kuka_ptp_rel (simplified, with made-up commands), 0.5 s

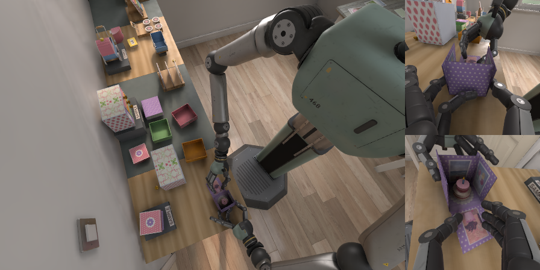R joints 16 45 -79 96 8 -12 105, 414 -65 27, 51 59 -62, 85 -43 29, 35, tips 0 -28 145, 23 25 147, 0 25 147, -23 25 147. L joints 34 24 -65 44 -60 40 78, 428 44 39, -12 -93 -35, -99 13 1, 74, tips 0 39 146, 23 -99 132, 0 -52 148, -23 4 136. Torso joints 922. Base. Camera 545 -3 1003, -22 -32 -92, -81 58 -1

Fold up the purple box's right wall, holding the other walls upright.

R: PTP_REL {A1 1.53, A2 5.58, A3 -2.67, A4 6.85, A5 4.09, A6 -2.85, A7 -19.99}
R: GRIP(71.5)
R: SET_thumb({thumb_x 0.0, thumb_y -13.6, thumb_z 0.1})
R: SET_index({index_x 0.0, index_y 16.1, index_z 0.1})
R: SET_middle({middle_x 0.0, middle_y 16.1, middle_z 0.1})
R: SET_ring({ring_x 0.0, ring_y 19.5, ring_z -0.4})
L: PTP_REL {A1 -0.05, A2 -0.06, A3 -0.17, A4 -0.24, A5 0.08, A6 0.20, A7 -0.23}
L: GRIP(58.9)
